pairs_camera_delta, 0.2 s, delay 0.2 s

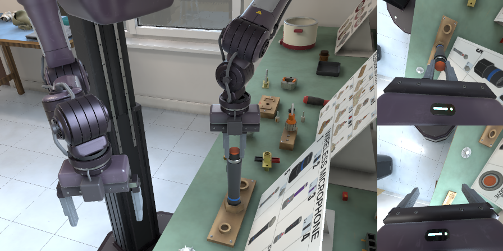R -152 167 665, 6 85 53, 100 -8 1, 110. L 111 64 871, 6 85 52, 99 0 -12, 25. Base. Camera 1491, -6 -85 -52

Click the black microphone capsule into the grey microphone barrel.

R: position x=-1 y=-1 z=+1 rotation rx=-0.1 ry=+0.0 rz=+0.0 | L: position x=-1 y=-1 z=+1 rotation rx=+0.1 ry=+0.1 rz=-0.1 grip=+20 | base forward=+0 left=+0 turn_left=+0.0
